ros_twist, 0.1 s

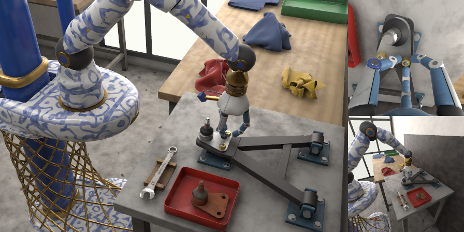R 547 26 75, -4 -1 -100, 31 95 -2, 25, tips 0 -20 146, 18 10 147, -18 11 147. Base. Camera 692 -812 801, -28 73 -62, 93 36 0

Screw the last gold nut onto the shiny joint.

twist: {linear: {x: 0.005, y: 0.002, z: 0.000}, angular: {x: 0.09, y: 0.05, z: 2.06}}
gripper: {position: 0.025}
thumb: {thumb_x: 0.000, thumb_y: 0.000, thumb_z: 0.000}
index: {index_x: 0.000, index_y: 0.000, index_z: 0.000}
middle: {middle_x: 0.000, middle_y: 0.000, middle_z: 0.000}
cmd_vel: {linear: {x: 0.000, y: 0.000}, angular: {z: 0.00}}
